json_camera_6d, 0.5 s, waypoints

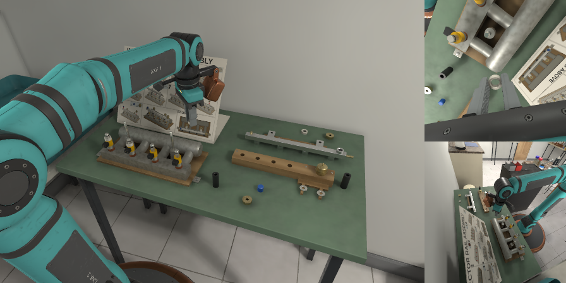R -65 -68 912, 3 78 62, -43 -55 72, 20. Camera 671, -3 -78 -62
{"arm": {"position": [-0.065, -0.068, 0.912], "rotation": [-0.901, 0.292, -0.321, -0.433, -0.547, 0.716], "gripper": 0.020}}

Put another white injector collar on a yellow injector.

{"arm": {"position": [-0.174, -0.031, 0.876], "rotation": [-0.784, 0.399, -0.476, -0.621, -0.473, 0.625], "gripper": 0.000}}
